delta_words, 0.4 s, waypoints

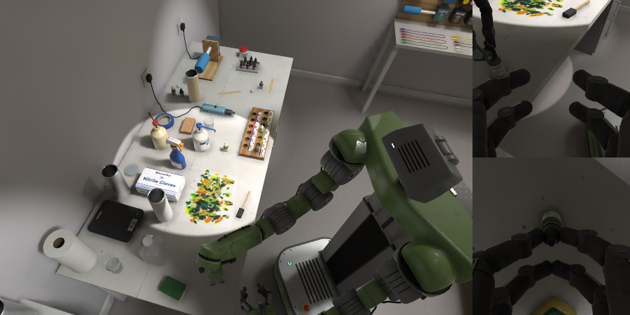R -75 1263 302, 2 100 1, 31 0 -95, 11, tips 18 -13 146, 18 14 146, -18 6 143, -18 -6 143. L 76 1233 230, -24 47 85, 96 0 27, 41, tips 19 28 146, 18 -28 147, -18 -28 147, -18 28 147. Base. Camera 1328, 1 82 58, 100 -1 0

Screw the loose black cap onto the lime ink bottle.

R right 1 down 4 away 9 cw 31 close 11t501513495i500481492m500491496r500509496 L left 1t500501500i500499501m500500500r500500499 B500500500
